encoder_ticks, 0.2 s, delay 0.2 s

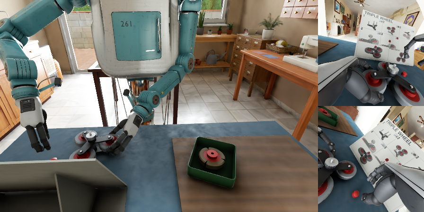R joints 27 59 -49 103 41 -43 27, 455 -309 94, 0 1 -100, 96 28 0, 38, tips 15 20 124, 24 73 126, 7 73 125. L joints 9 -2 -45 72 -8 -15 80, 405 -128 27, 9 -82 -57, -99 -12 1, 72, tips 15 -6 124, 24 -92 126, 6 -93 125. Torso joints 415. Base. Camera 904 -17 437, -87 12 -48, 14 99 -1
2352,2723,1496,3218,2517,1556,2357,38,15,20,124,24,73,126,7,73,125,2152,2028,1537,2864,1954,1876,2962,72,15,-6,124,24,-92,126,6,-93,125,415,0,0,2048

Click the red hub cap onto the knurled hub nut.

2322,2666,1484,3121,2467,1619,2353,38,15,20,125,24,73,126,6,73,125,2151,2028,1537,2866,1954,1875,2962,57,17,-35,120,23,-77,126,6,-77,124,415,0,0,2048
